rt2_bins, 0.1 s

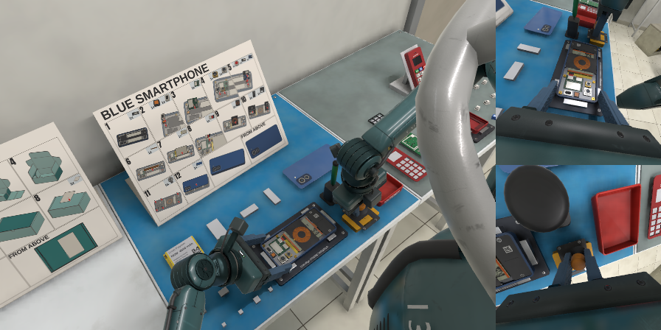R 288 -308 834, -6 -25 -97, -24 -93 26, 23. L 376 -89 836, -20 -78 -59, -97 25 0, 77. Base. Camera 151 191 1525, 46 -48 -75, -77 -64 -7

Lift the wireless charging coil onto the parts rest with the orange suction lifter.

0 128 129 135 128 128 128 254 128 128 128 128 128 128 106 128 128 128
